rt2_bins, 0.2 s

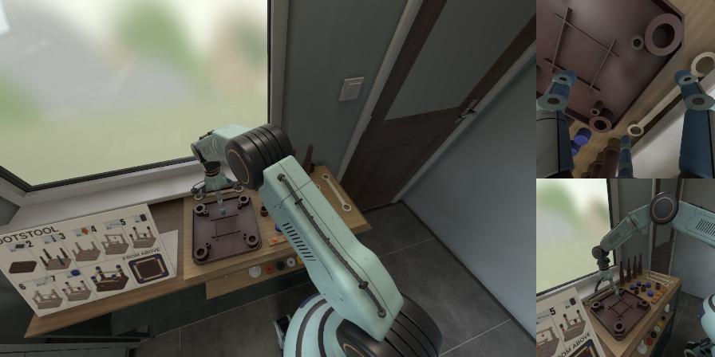R 553 247 86, -10 -1 -99, 99 0 -10, 142, tips 0 -82 147, 71 41 147, -71 41 147. Base. Camera 44 187 743, 63 -19 -75, -29 -96 0

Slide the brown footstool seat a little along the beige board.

0 128 128 127 128 128 127 0 128 128 128 128 128 128 128 128 128 128 128 128
